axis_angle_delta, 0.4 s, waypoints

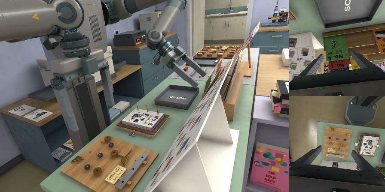R 504 -370 186, 0 0 -100, 0 100 0, 128. L 661 72 144, 76 4 -64, -5 100 0, 116. Camera 891 -651 431, -53 73 -42, 83 54 -11

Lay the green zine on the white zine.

right position: 0.0 0.1 0.0; rotation: -0.47 0.43 -0.77 0.1
left position: 2.2 0.0 -1.8
